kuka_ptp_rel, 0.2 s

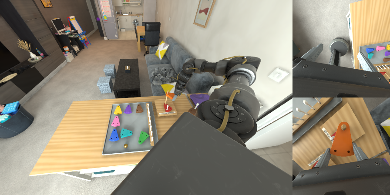R joints 82 92 -99 96 -64 2 66, 356 -634 186, 15 8 -99, 47 -88 0, 67. L joints 136 40 -124 120 -72 29 -170, 450 299 429, 0 0 -100, 44 -90 0, 110. Torso joints 918. Base. Head -45 45. Camera 108 -58 756, 50 -50 -71, -71 -71 0

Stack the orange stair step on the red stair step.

R: PTP_REL {A1 -1.73, A2 -0.69, A3 -1.34, A4 -0.84, A5 3.06, A6 -0.04, A7 -0.22}
R: GRIP(50.9)
